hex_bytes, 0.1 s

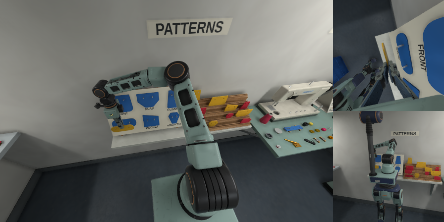R -291 595 411, 2 100 -4, -17 4 99, 3. Base. Head -10 48. Camera 772, 0 74 67, 100 0 0

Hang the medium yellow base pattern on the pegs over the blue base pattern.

80A83281B800800800FEB800800800800800
